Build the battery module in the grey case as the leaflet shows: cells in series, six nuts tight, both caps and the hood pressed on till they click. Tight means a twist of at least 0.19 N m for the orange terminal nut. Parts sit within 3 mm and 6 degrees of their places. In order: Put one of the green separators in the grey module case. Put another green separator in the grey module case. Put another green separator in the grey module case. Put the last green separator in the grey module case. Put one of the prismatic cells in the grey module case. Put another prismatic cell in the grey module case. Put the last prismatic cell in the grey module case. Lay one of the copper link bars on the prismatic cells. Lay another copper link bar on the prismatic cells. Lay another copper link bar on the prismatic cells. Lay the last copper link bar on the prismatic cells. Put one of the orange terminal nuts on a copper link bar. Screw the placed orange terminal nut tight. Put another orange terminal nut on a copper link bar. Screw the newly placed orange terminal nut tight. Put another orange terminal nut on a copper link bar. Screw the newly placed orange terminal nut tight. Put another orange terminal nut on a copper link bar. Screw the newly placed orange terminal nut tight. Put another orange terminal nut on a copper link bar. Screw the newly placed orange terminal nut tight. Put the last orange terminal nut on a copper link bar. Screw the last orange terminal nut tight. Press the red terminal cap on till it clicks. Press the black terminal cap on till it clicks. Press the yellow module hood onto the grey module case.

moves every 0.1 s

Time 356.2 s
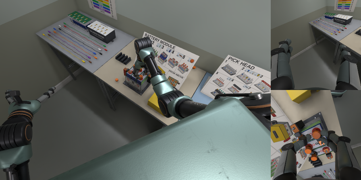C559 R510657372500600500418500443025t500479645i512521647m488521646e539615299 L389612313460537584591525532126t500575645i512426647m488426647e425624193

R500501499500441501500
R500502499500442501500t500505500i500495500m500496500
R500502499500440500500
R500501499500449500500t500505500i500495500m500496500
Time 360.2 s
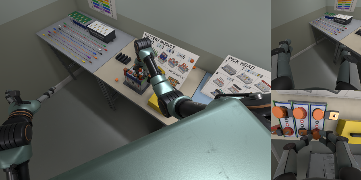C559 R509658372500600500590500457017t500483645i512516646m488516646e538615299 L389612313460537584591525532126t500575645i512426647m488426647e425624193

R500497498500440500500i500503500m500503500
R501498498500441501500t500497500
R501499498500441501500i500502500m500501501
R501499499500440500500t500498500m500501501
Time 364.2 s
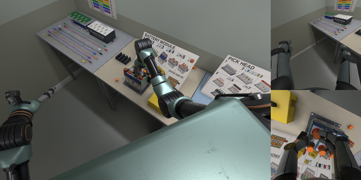C559 R510658371500600500405500532014t500484645i512515646m488515646e539615299 L388612313460537584591525532126t500575645i512426647m488426647e425624193

R500500499500557500500
R500500499500558500500
R500500499500557500500
R500500499500557500500
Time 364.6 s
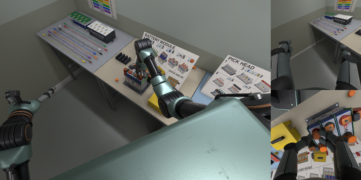C559 R510658371500600500459500591014t500484645i512515646m488515646e539615299 L388612313460537584591525532126t500575645i512426647m488426647e425624193

R500500499500557500500
R500500500500557500500
R500500500500556500500
R500500500501556500500
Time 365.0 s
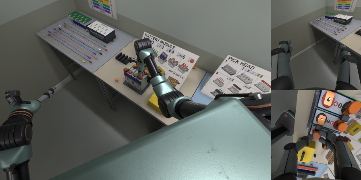C559 R509658371500600499539501592014t500484645i512515646m488515646e539615299 L388612313460537584591525532126t500575645i512426647m488426647e425624193

R500500500501543500500
R501500500500521500500
hold
R501500499
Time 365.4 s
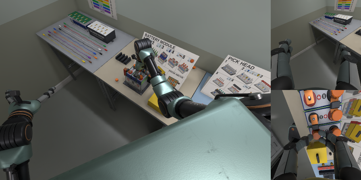C559 R509658371500600500571500571014t500484645i512515646m488516647e539615299 L388612313460537584591525532126t500575645i512426647m488426647e425624193

Ri500499500
R501500499500499500500t500502499m500498499
R501499499500497500500t500499500i500501500m500501500
R501498499500496500500t500498500i500502500m500502500
R501496499500496500500t500497500i500503500m500503500
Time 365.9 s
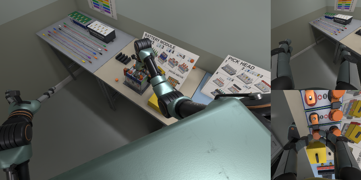C559 R509658371500600499569501573016t500483645i512516646m488517647e539615299 L389612313460537584591525532126t500575645i512426647m488426647e425624193

R501497500500496500500t500496500i500504500m500504500
R501500500501496500500i500503500
R501503499501496500500
R501505498500496500500t500500501m500499500
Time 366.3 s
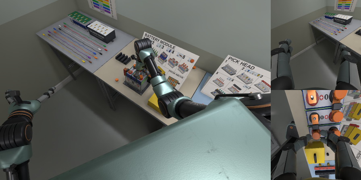C559 R509658371500600500564500576024t500479645i512519646m488520647e539615298 L389612313460537584591525532126t500575645i512426647m488426647e425624193

R500503499500497500500t500504500i500496500m500495500
Rt500505500
Rt500506500m500495500
R501499499t500500499i500496500m500495500
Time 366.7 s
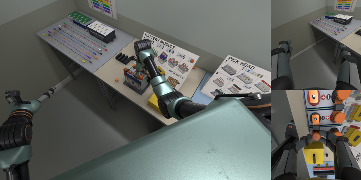C559 R509659371500600500562500578017t500482646i512517647m488516647e539615298 L389612313460537584591525532126t500575645i512426647m488426647e425624193

Rt500508497i500495499m500494498
Rt500520490i500486494m500485493
Rt500531483i500478489m500477488
Rt500532481i500477488m500477488
Rt500531482i500477489m500477489
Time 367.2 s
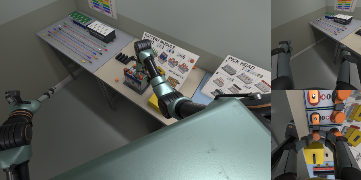C559 R509659371500600500562500578013t500484645i512514645m488514646e539615298 L389612313460537584591525532126t500575645i512426647m488426647e425624193

hold
hold
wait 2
R501499500500519500500
R501499500500538500500
